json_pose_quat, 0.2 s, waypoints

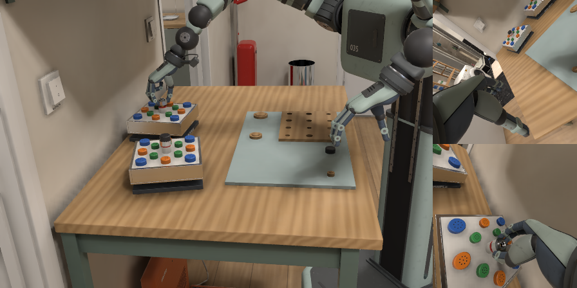R 615 -327 108, -1 0 -100, 99 -13 -1, 21, tips 11 23 104, 21 57 105, 6 56 105, -8 34 52. L 415 337 183, 1 0 -100, -90 44 0, 81, tips 13 10 103, 18 -89 104, 3 -89 105, -11 -90 102. Base. Camera 1007 1014 563, -35 -84 -40, -91 41 -5
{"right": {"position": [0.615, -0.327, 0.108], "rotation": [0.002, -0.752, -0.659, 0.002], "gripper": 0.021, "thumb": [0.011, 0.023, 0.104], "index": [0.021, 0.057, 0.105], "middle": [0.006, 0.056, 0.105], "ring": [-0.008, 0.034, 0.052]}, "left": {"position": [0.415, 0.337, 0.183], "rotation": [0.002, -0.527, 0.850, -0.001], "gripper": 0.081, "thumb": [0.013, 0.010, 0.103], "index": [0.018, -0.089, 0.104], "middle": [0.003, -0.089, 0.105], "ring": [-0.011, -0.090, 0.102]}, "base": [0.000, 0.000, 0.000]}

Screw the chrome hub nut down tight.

{"right": {"position": [0.615, -0.325, 0.109], "rotation": [-0.001, -0.883, -0.469, 0.003], "gripper": 0.007, "thumb": [0.014, 0.038, 0.100], "index": [0.019, 0.048, 0.103], "middle": [0.005, 0.048, 0.102], "ring": [-0.008, 0.034, 0.050]}, "left": {"position": [0.415, 0.338, 0.183], "rotation": [0.002, -0.527, 0.850, -0.002]}}
